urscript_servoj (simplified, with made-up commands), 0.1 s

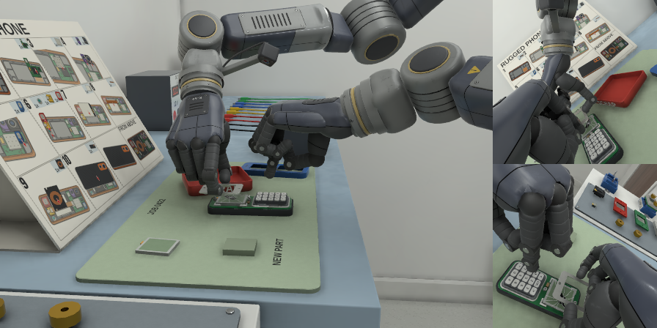R joints 18 52 -64 54 84 -78 -67, 495 -25 31, -18 1 -98, -5 100 2, 23, tips 16 20 107, 17 72 108, 6 45 63, -10 43 56, -22 42 50. L joints -31 -7 -19 101 -54 -46 59, 431 -34 63, 49 -9 -87, -85 16 -50, 0, tips 21 -44 80, 18 -44 123, 6 -43 75, -10 -40 66, -22 -39 60. Torso joints 677. Base. Camera 334 584 243, 20 -94 -26, -98 -20 -2
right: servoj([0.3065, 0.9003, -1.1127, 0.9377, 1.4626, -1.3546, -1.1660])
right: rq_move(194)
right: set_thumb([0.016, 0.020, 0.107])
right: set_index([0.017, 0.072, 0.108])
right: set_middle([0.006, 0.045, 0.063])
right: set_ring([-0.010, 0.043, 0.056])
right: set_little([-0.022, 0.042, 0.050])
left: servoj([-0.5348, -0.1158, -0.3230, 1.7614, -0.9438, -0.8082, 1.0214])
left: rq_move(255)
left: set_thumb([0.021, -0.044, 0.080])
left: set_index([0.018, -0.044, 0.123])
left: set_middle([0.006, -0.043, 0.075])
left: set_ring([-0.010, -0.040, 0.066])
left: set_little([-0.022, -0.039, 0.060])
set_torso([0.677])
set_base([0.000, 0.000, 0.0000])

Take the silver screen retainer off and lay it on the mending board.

right: servoj([0.1976, 0.9448, -1.0753, 0.8121, 1.4664, -1.2921, -1.1288])
right: rq_move(234)
right: set_thumb([0.017, 0.032, 0.103])
right: set_index([0.018, 0.062, 0.104])
right: set_little([-0.021, 0.042, 0.050])
left: servoj([-0.4972, -0.1379, -0.2364, 1.8417, -0.6696, -0.7210, 0.7113])
left: set_thumb([0.021, -0.044, 0.081])
left: set_index([0.017, -0.047, 0.124])
left: set_middle([0.006, -0.044, 0.075])
